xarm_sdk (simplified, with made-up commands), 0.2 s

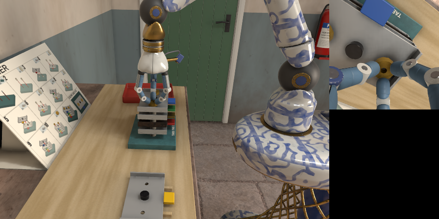R 497 45 163, 1 0 -100, -4 100 0, 16, tips 0 -15 144, 14 10 145, -14 7 145. Base. Camera 440 758 487, 3 -89 -45, -100 -4 2
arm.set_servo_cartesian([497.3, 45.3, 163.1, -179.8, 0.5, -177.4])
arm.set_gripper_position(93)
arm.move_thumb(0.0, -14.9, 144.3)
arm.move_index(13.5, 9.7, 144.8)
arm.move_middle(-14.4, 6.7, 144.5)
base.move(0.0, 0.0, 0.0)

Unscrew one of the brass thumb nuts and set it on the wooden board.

arm.set_servo_cartesian([497.2, 43.8, 159.8, -179.8, 0.2, -147.3])
arm.set_gripper_position(5)
arm.move_thumb(0.0, -6.3, 140.3)
arm.move_index(1.1, 0.3, 137.3)
arm.move_middle(-0.9, 0.8, 137.5)
base.move(0.1, 0.0, 0.0)
